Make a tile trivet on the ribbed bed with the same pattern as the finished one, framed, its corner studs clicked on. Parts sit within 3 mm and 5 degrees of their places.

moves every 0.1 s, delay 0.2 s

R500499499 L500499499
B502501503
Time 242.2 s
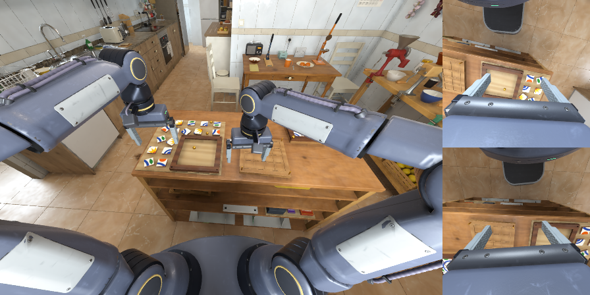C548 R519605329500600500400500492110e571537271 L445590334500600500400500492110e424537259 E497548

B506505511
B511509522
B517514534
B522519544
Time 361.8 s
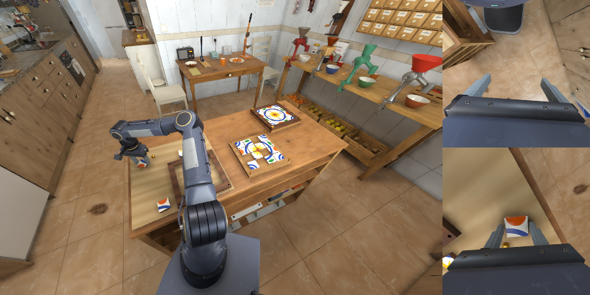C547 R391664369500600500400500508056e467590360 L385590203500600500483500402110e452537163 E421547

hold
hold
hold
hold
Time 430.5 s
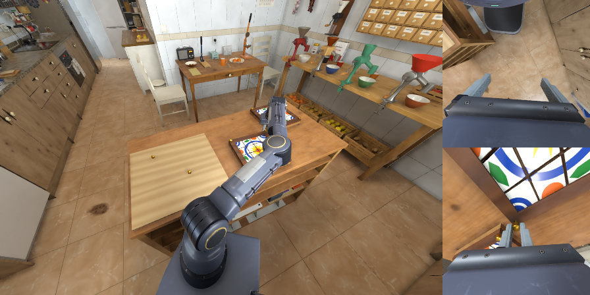C547 R566655432502596529400500509016e548600339 L385591203500600500483500402110e451537163 E421547

R500503499
hold
hold
hold
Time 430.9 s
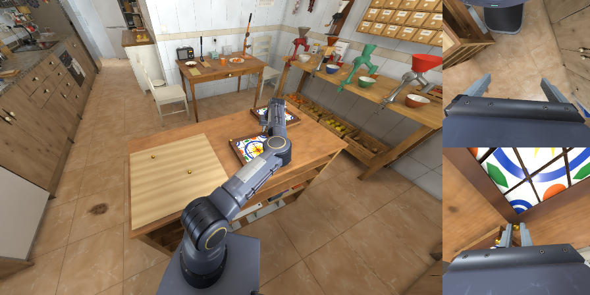C547 R566657432502596529400500509016e548601339 L385591203500600500483500402110e451537163 E421547

R500499499500500499510
R500499499500500499507
hold
hold
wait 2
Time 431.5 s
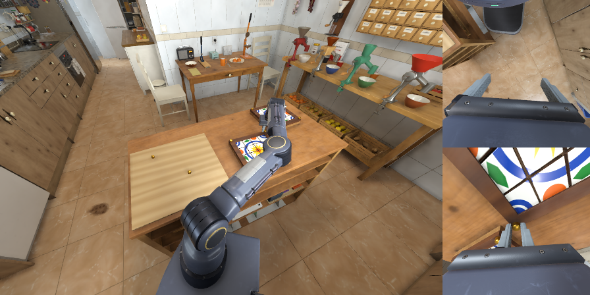C547 R566657432503596529400500509026e548601339 L385591203500600500483500402110e451537163 E421547

R500495499
R500489498
R499488498501500500477
hold
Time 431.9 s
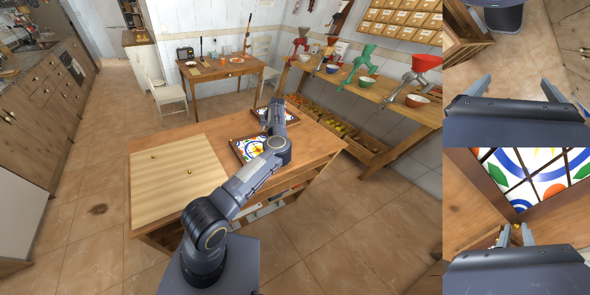C547 R566655432503596529400500509023e548601339 L385591203500600500483500402110e451537163 E421547

R500498499
hold
R500501499
R500505499
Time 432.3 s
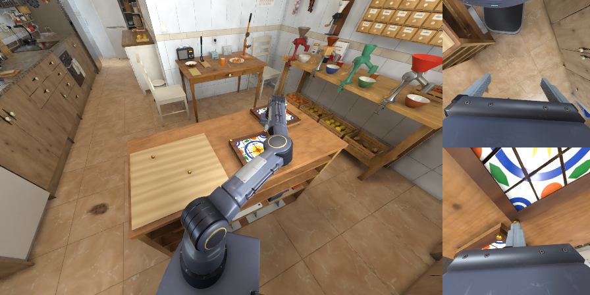C547 R566653432503596529400500509000e548599338 L385591203500600500483500402110e451537163 E421547

R500508499
R500508499
R500512499
R500517499
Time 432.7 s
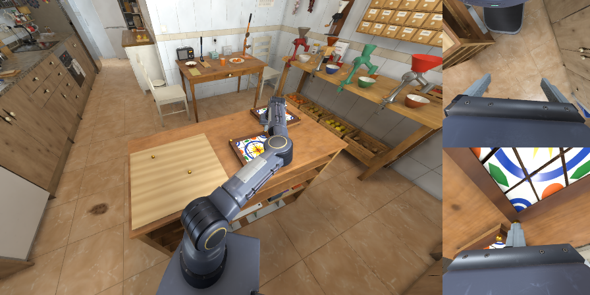C547 R566654432503595530400500509000e548600338 L385591203500600500483500402110e452537163 E421547

R500519500
R500519499498500501500
hold
hold
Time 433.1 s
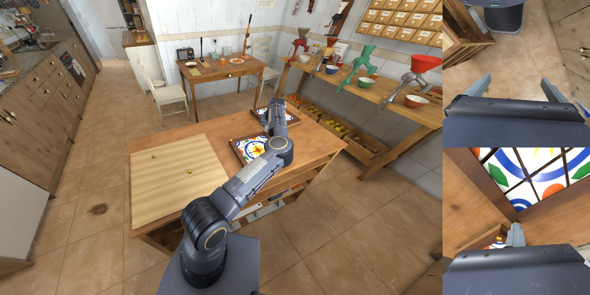C547 R567655433504595531400501509000e549600339 L385591204500600500482500402110e452537164 E421547

R500508499
R500499499497500501525
R500497499
hold
R499497499
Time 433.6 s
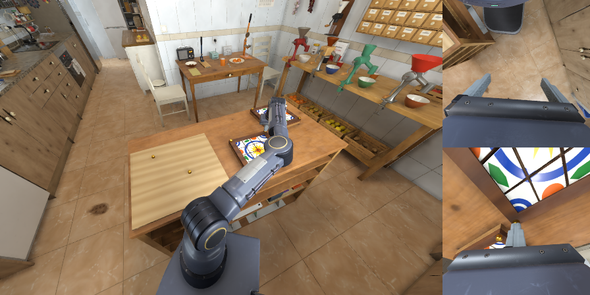C547 R566654432503595530400500509000e548600338 L385591203500600500483500402110e451537163 E421547

hold
hold
R500500498
R500505499
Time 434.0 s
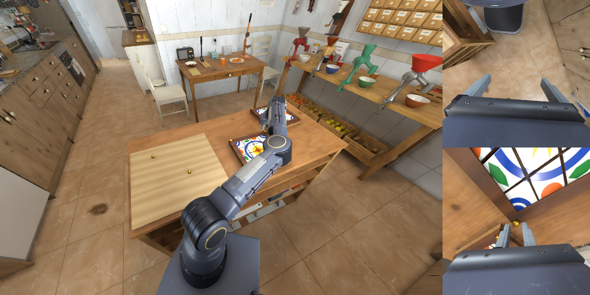C547 R566654432502596529400500509025e548600339 L385590203500600500482500402110e451537163 E421547

R500509500
R500507500
hold
hold
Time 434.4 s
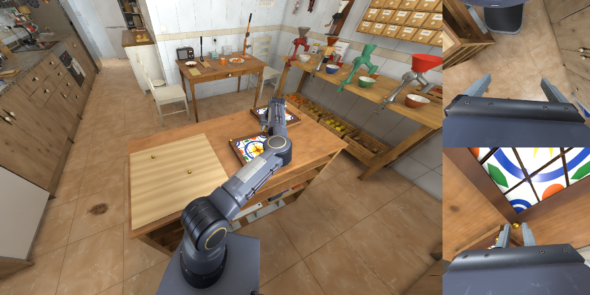C547 R566656432502596529400500509025e548601339 L385590203500600500483500402110e451537163 E421547

R500499499500500500475
hold
hold
hold
hold
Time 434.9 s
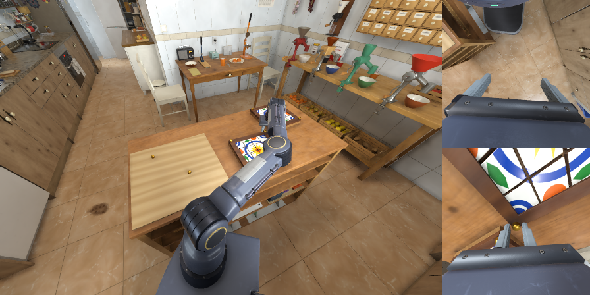C547 R566657432502596529400500509024e548601339 L385591203500600500483500402110e451537163 E421547

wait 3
R500498499
R500497499
hold
hold
R500497499501500500512
hold
hold
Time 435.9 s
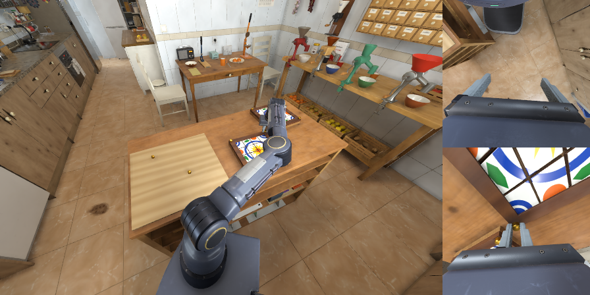C547 R566657432502596529400500509016e548601338 L385590203500600500483500402110e451537163 E421547

hold
hold
hold
hold
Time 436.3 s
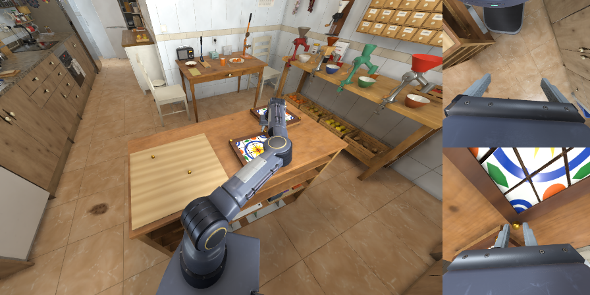C547 R566656432502596529400500509028e548601338 L385591203500600500483500402110e451537163 E421547

hold
R493483498e500495499
R484469495
R465473490499500500500
R447488484498500500500
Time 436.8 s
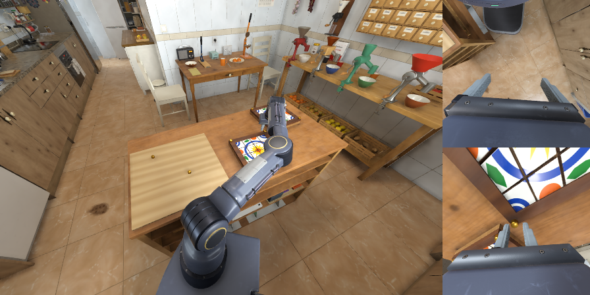C547 R564652432502596529400500509028e548600338 L385590203500600500483500402110e451537163 E421547

R437497482497500500500
R435499481497500500500
R437500482497500501500
R435500481496499501500
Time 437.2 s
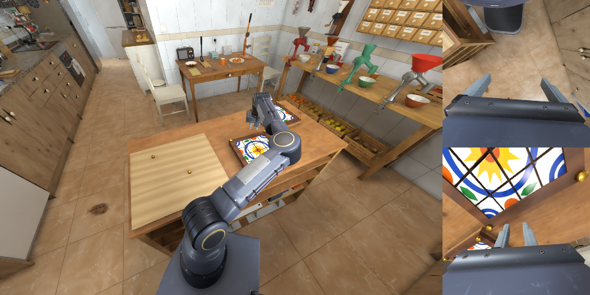C547 R542647425503596527400501510028e550590332 L385590203500600500483500402110e451537163 E421547

R436499481496499501500
R435499481497500501500e486488508
R437499481497500501500e485491511
R437499481497500501500e481491514
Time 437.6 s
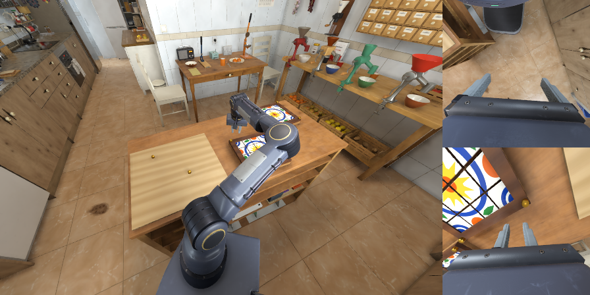C547 R515647417503598522400501509028e545582332 L385590203500600500483500402110e452537163 E421547

R437499481496500501500e478492517
R437499481496500501500e475494519
R437499482497499501500e473495520
R438499482497499500500e471498521
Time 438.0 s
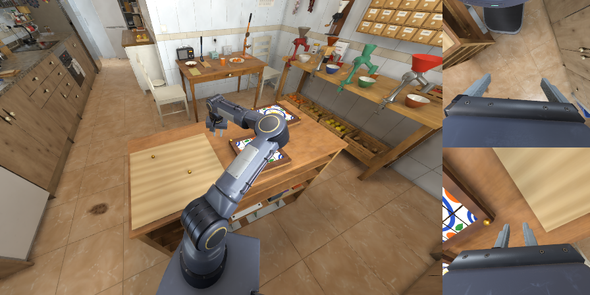C547 R488647409502599517400500509028e537578338 L385590203500600500483500402110e452537163 E421547

R438499482497500500500
R438499482497500501500
R436499481497500501500
R438499481497500501500
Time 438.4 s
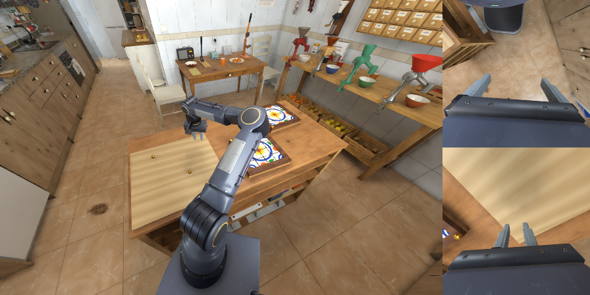C547 R461647401502599512400501509028e524577347 L385590203500600500483500402110e452537163 E421547

R437498481497499501500e458511521
R438499481497499501500e455514520
R438499482497500501500e452514517
R438500482497500501500
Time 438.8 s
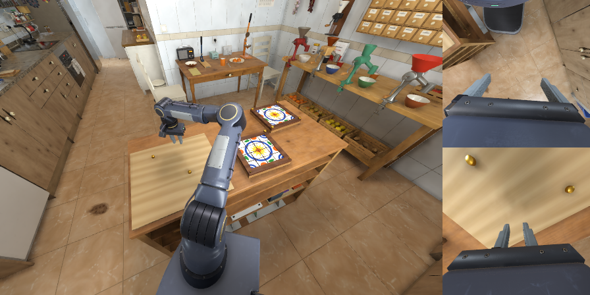C547 R434647392501600508400500508028e507579356 L385590203500600500483500402110e452537163 E421547

R440507481497500501500
R444514482497500501500
R463520488
R481522493498499501500
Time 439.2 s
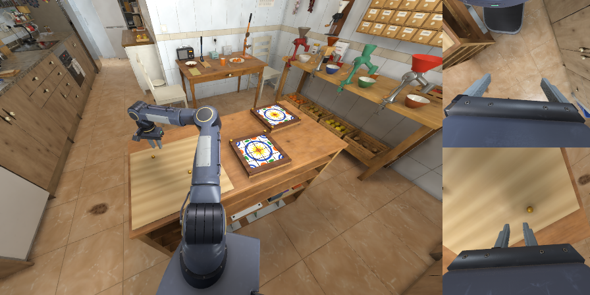C547 R407650384501600503400500509028e485586361 L385591203500600500483500402110e452537163 E421547

R494514497
hold
hold
hold
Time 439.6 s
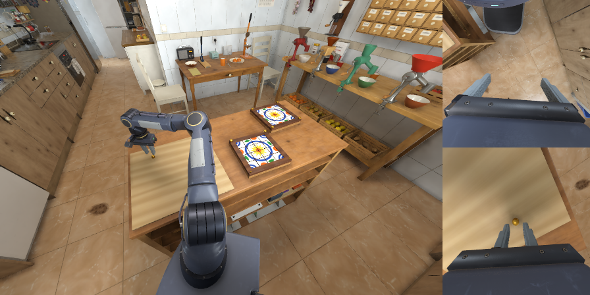C547 R399657382500600500400500508028e475593363 L385591203500600500483500402110e452537163 E421547

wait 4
R502509500
R503519500
R503520499
R501514499
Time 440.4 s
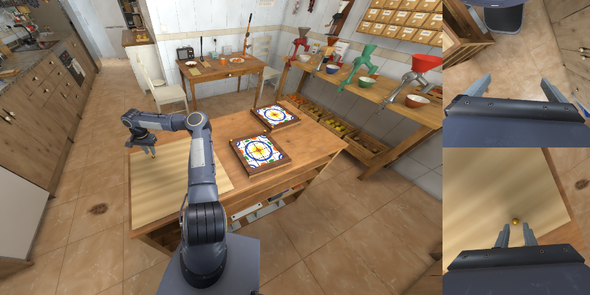C547 R399659382500600500400500508028e475593363 L385591203500600500483500402110e452537163 E421547

R500507499
hold
hold
R501498499500500500472
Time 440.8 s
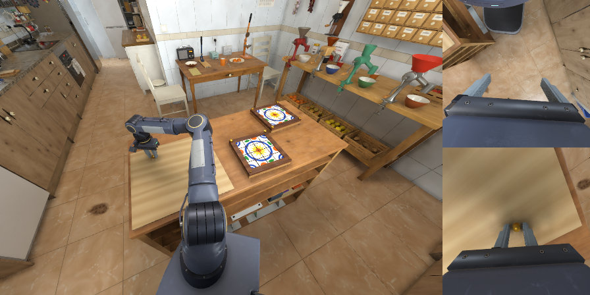C547 R400666382500600500400500508028e476597364 L385591203500600500483500402110e452537163 E421547

hold
hold
hold
hold
hold
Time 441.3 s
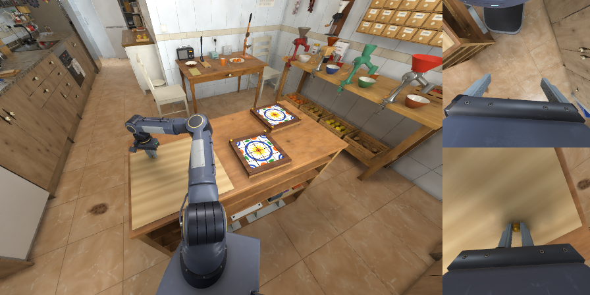C547 R400666382500600500400500508017e476597364 L385591203500600500483500402110e452537163 E421547

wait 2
R502481499
R506464498
R521456494
R538462490
